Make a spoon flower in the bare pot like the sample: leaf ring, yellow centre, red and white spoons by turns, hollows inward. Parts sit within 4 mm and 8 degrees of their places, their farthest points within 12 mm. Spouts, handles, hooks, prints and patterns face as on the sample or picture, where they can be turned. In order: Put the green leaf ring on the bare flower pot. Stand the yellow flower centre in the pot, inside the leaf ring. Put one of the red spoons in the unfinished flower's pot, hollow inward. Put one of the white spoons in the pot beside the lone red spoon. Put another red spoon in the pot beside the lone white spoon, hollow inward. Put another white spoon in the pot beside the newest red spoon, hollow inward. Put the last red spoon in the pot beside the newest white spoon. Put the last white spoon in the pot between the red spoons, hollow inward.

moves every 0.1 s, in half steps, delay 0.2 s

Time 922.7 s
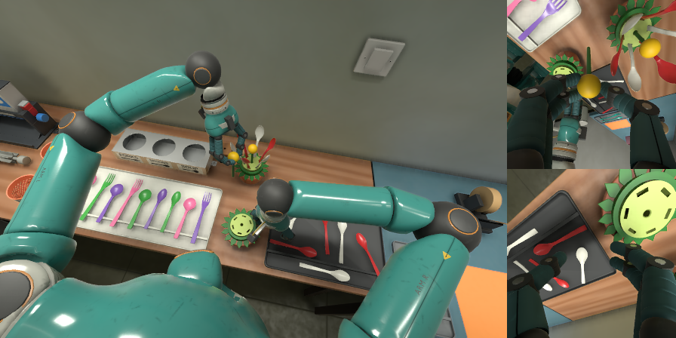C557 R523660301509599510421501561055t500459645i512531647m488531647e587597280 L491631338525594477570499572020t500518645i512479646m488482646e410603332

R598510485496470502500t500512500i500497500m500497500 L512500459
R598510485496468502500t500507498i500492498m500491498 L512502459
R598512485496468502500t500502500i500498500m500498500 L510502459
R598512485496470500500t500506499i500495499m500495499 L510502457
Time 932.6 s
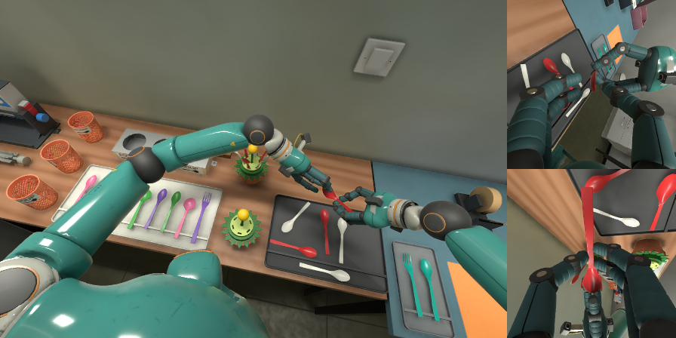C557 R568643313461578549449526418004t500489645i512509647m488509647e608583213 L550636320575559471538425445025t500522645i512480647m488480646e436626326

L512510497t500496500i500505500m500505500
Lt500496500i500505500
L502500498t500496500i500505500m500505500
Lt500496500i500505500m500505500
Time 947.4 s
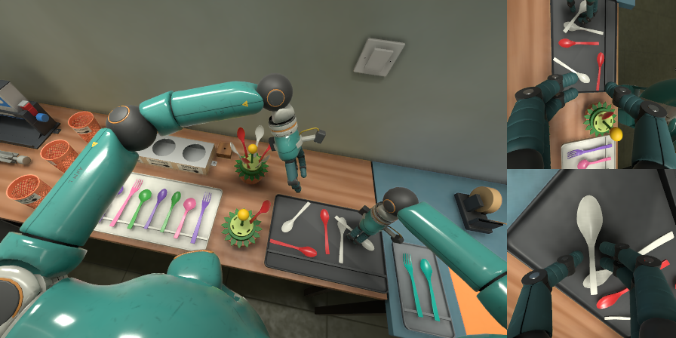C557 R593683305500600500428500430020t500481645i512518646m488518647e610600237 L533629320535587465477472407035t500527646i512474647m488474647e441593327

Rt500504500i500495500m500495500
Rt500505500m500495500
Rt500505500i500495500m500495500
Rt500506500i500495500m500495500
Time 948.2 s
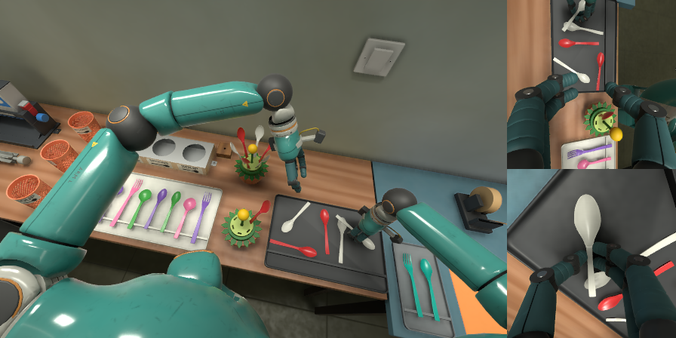C557 R594683306500600501428501431005t500487647i512509647m488508647e610600237 L533629320535587465477472407035t500527646i512474647m488474647e441593327

Rt500511495i500494497m500494497
R498500498t500511496 L500500500
R498488498m500494497 L502500500498498500500
R498472500498502502500m500493497 L502500498496494500500
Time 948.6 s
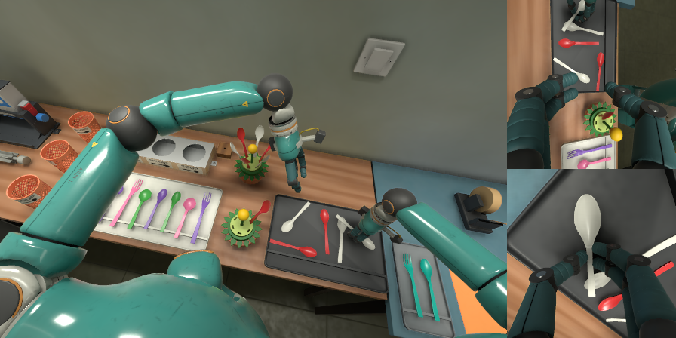C557 R594683306500600501428501431004t500487646i512509646m488508647e610600237 L533629320535587465477472407035t500527646i512474647m488474647e441593327

R498458502498512504500t500509497i500493498 L502500498494490497500
R496454502495522506500 L504502500492486497500
R492464503493530509500e498484504 L504502500492486497500
R489476505493534511500 L504500498492486497500
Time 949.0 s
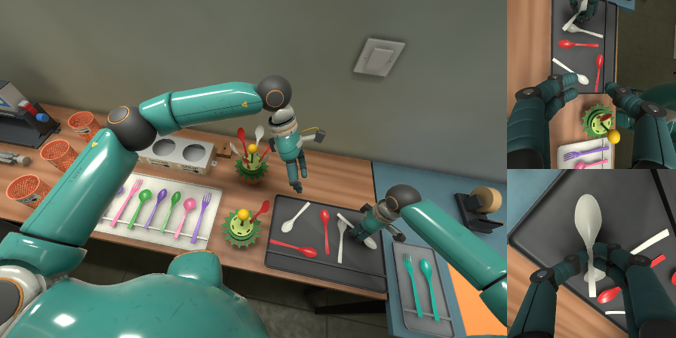C557 R593678305499600499425499433003t500488646i512509646m488508647e610598237 L533629320537586464480470407035t500527646i512474647m488474647e440594328

R489482505493536511500 L504500500492486497500
R487484505493536511500 L504500498492486497500
R487484505493536511500 L504502498492486497500
R488484503495536512500 L504502498492486497500
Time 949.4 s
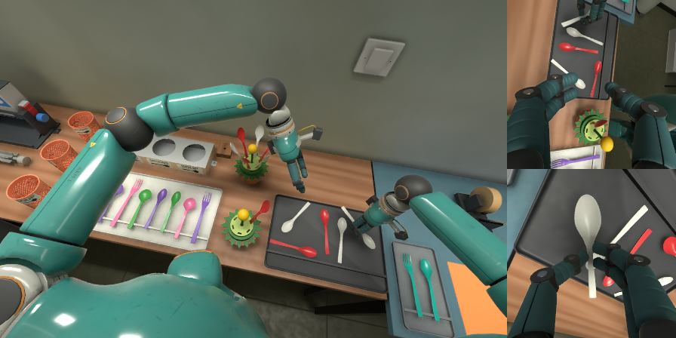C557 R591672306491600496413491451003t500488646i512509647m488508647e610596237 L534629320542583464489465407035t500527646i512474647m488474647e438595329

R488484503495536512500 L504502500492486497500
R488484503493536511500 L504500500492486497500
R488484503493536511500 L504500498492488497500
R489484505493536511500 L504500498492488497500
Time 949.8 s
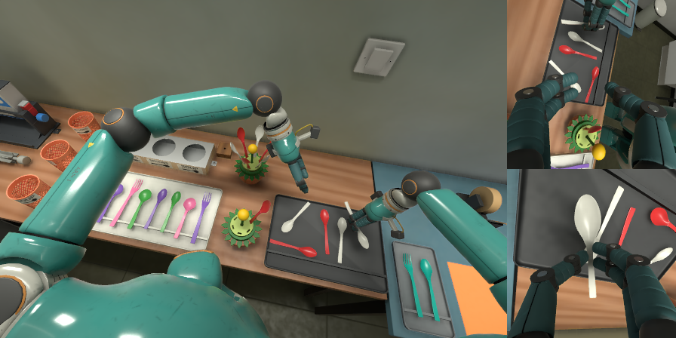C557 R588668307480598496404480480003t500488646i512509647m488508647e610596237 L536629320548580464499459409035t500527646i512474647m488474647e435597329

R489486505493536511500 L506502499492486495500
R488484503493536511500 L504502498492486495500
R486484503495536512500 L504502500492486497500
R486484503495536512500 L504500498492486497500
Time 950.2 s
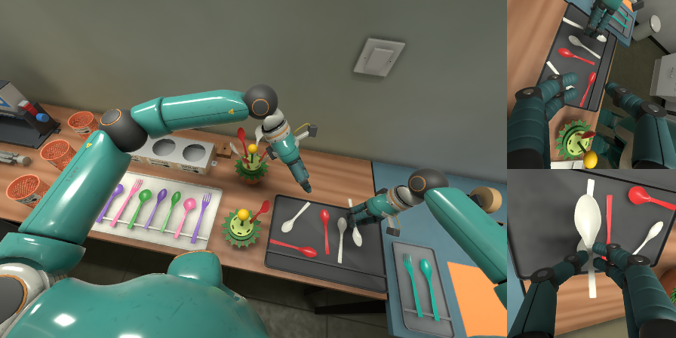C557 R585665308472596497404472505003t500488646i512509647m488508647e610595237 L537629319552577464506455411035t500527646i512474647m488474647e433598330

R488484503493534511500 L504500498492486497500
R488484503493534511500 L504500498492486497500
R488484503493536511500e499486486 L504502498492486497500
R488484501493536513500 L504502498492486497500
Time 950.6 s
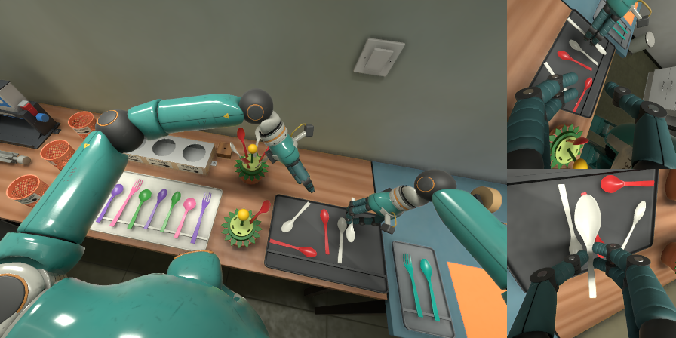C557 R582661309463593503413464535003t500488646i512509647m488508647e610594234 L538629319559574466516449416035t500527646i512474647m488474647e431599331

R488484503495536512500 L504500498492486497500
R488488501493536511500 L504502500490486497500
R488484503493536511500 L504500498492486497500
R486484503495536512500 L504500498492486497500
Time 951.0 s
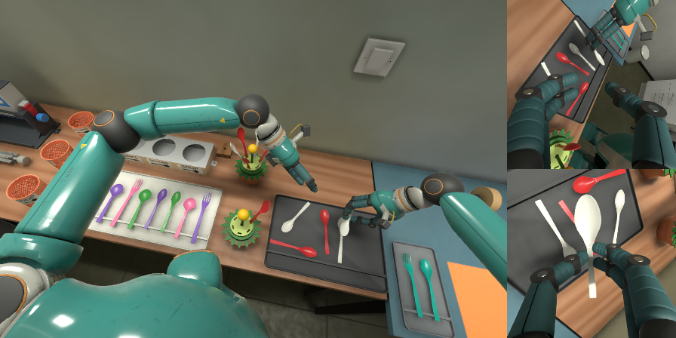C557 R579657309456590509428459556003t500488646i512509647m488508647e610592231 L539629319563571468523444420035t500527646i512474647m488474647e428600331

R486482503495536512500 L504500498492486497500
R488484503493534511500 L504502498492488497500
R488484503493534511500 L504502498492488497500
R486484503493536511500 L506502499492486497500
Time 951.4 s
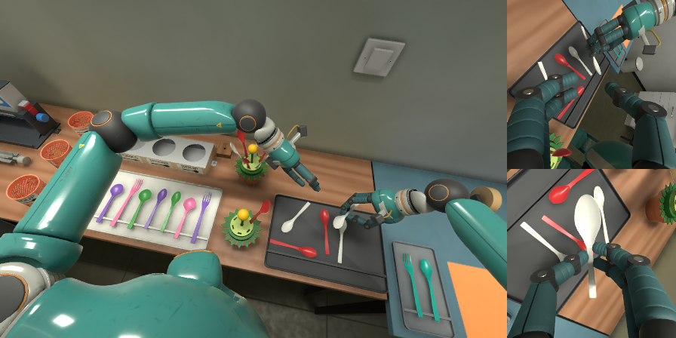C557 R576654310452586519453457577003t500488646i512509647m488508647e610590227 L540629319568567471531438428035t500527646i512474647m488474647e426600331

R486484503495536512500 L504500498492486497500
R486484501495536512500 L504500498492486495500
R486484501493536513500 L504500498492486495500
R486484503493536513500 L504500498492486497500
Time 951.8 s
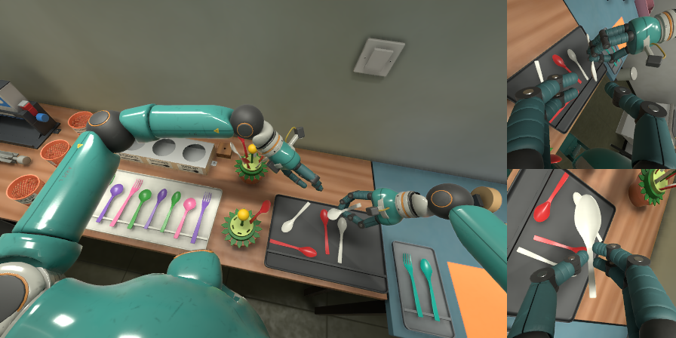C557 R573650311451583528479458588003t500488646i512509647m488508647e610588223 L541630318572565475537433435035t500527646i512474647m488474647e425601331

R486484503493536511500 L506500499492486497500e496486502
R486484503493536511500 L506502499492486497500
R486484503495536512500 L508504497492486497500
R486482503495534512500 L510504497492488497500
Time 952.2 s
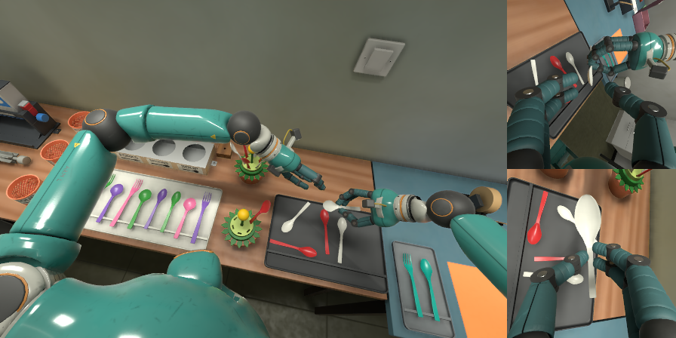C557 R570646312452580537508462592003t500488646i512509647m488508647e609585218 L542630318576561479542429444035t500527646i512474647m488474647e423599331

R490488501495528510500 L515510495494490499500
R492492501495520506500 L517512496496492500500
R496494502498510504500
L502502500
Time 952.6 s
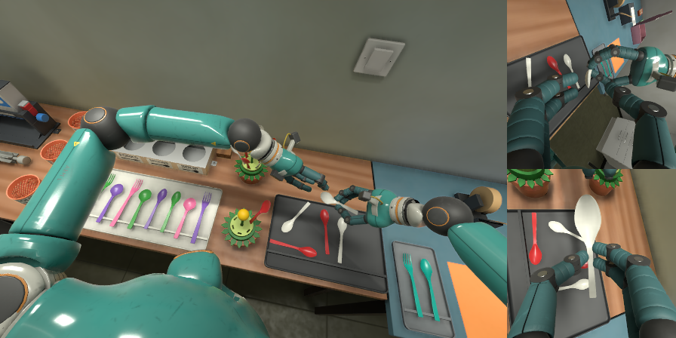C557 R567643312456578545532467589003t500488646i512509647m488508647e608583215 L544631318579559483545426451035t500527646i512474647m488474647e424598331

hold
hold
Ri500492496
hold
L502504498t500494500i500505500m500505500
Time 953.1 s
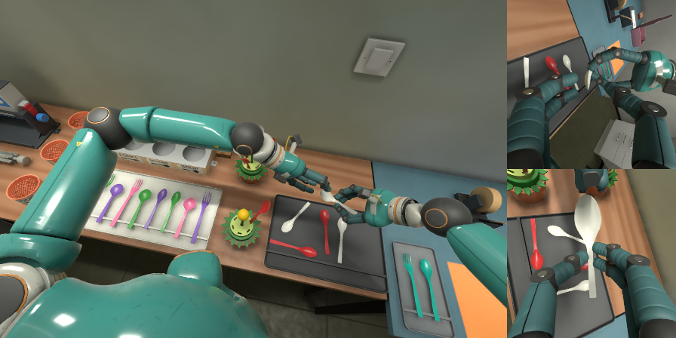C557 R566642313457577547539469587003t500488646i512509647m488508647e608583214 L546632317579559484546425453035t500527646i512474647m488474647e425598331

L504512498498498498500
L508520497i500505500m500505500
L511526495498498500500t500494500i500505500m500505500
L515528493498498500500t500494500i500505500m500505500
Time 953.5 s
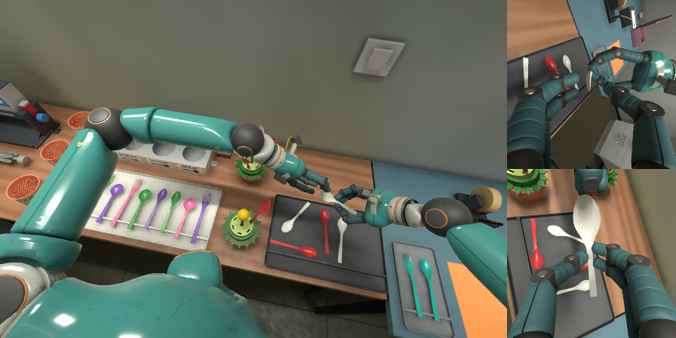C557 R566642313457577547539469587003t500488646i512508646m488508647e608583214 L547633317580558485546425453028t500523646i512477647m488477647e425599331

L519524494496496500500i500505500m500505500
L518518496t500494500i500505500m500505500
L514510497t500495500i500505500m500505500
L510506499t500495500i500505500m500505500
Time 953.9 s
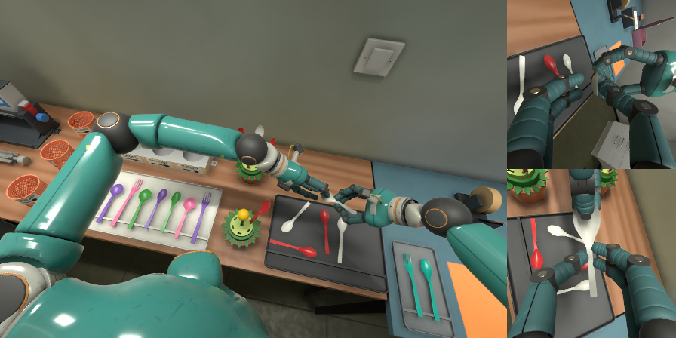C557 R566642313457577547538469587003t500488646i512508646m488508647e608583214 L550639316580558485547423456017t500516646i512483647m488482647e428602331

Lt500494500i500505500m500505500
L500502500t500495500i500505500m500505500
Lt500494500i500505500m500505500
Li500505500m500505500
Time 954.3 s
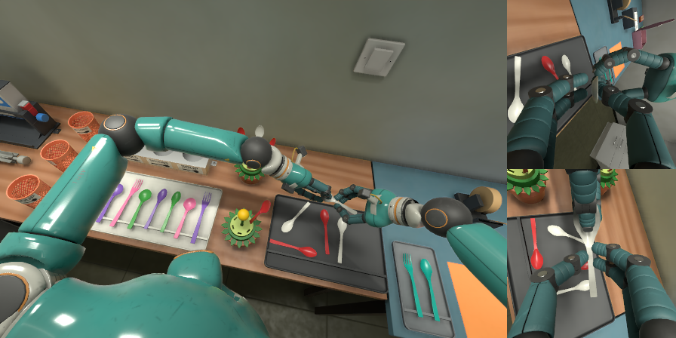C557 R566642313457577547538469587003t500488646i512508646m488508647e608583214 L552640316580558485547423457005t500511646i512488647m488488647e431603331

Rt500509496i500494497 L500500500t500500499i500505500m500505500
Lt500491495i500506497m500506497
Lt500478487i500515492m500515492
Lt500468478i500522486m500522486
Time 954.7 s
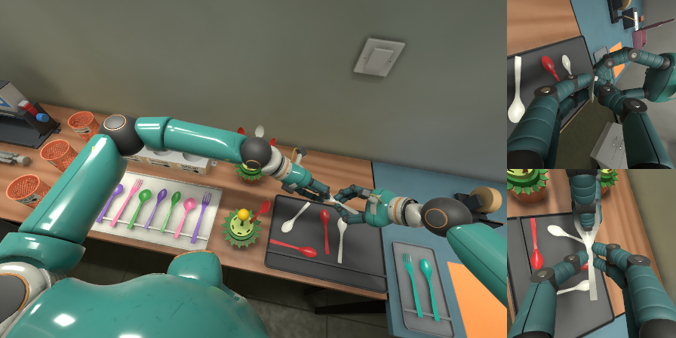C557 R566642313457577547538469587003t500488646i512508646m488508647e608583214 L552640316580558485547423457000t500507646i512493647m488493647e431603331

Rt500505498i500497499m500496499 Lt500469478i500522487m500522487
Rt500489504i500514505m500512504 Li500523487m500523487
Rt500467507i500529507m500540506 Lt500470479
Rt500444501i500555502m500551503
